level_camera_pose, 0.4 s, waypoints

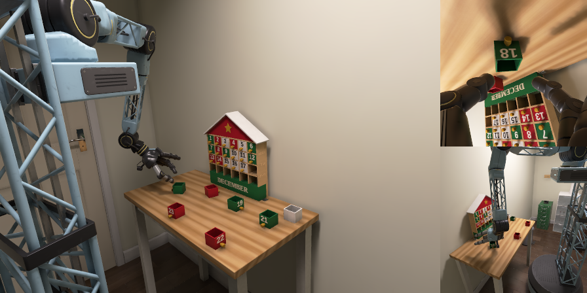R -280 465 1297, 64 76 11, 6 -19 98, 60, tips 0 -43 176, 30 125 157, 0 41 178, -30 125 157. Camera 562, -2 25 97, 100 7 0
R430616574564576511506481598060t500500500i500500500m500500500r500500500

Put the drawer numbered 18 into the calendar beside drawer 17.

R433631574564576512506480598061t500499500m500501500r500499500
